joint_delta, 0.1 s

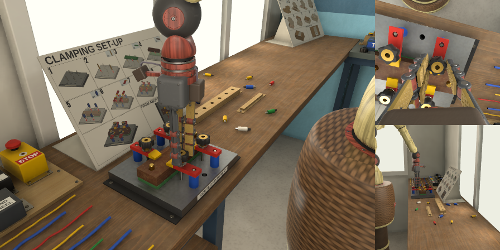R joints -35 0 39 110 0 30 -167, 375 245 100, 0 0 -100, -38 92 0, 32. Torso joints 263. Base. Camera 7 630 460, 59 -65 -49, -75 -67 -1

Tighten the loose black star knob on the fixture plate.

R500500500500500500503489 B500500500
